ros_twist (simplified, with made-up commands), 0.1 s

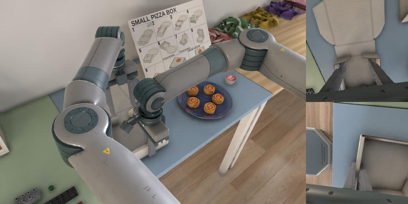R 563 93 758, 0 -1 -100, 100 -6 0, 9. L 732 91 825, -14 1 -99, -7 -100 0, 72. Base. Camera 219 349 1421, 56 -43 -71, -60 -80 1

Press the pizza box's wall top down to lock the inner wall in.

right_twist: {linear: {x: 0.000, y: 0.000, z: 0.000}, angular: {x: 0.00, y: 0.00, z: 0.00}}
right_gripper: {position: 0.004}
left_twist: {linear: {x: 0.000, y: 0.000, z: 0.000}, angular: {x: 0.00, y: 0.00, z: 0.00}}
left_gripper: {position: 0.072}
cmd_vel: {linear: {x: 0.000, y: 0.000}, angular: {z: 0.00}}
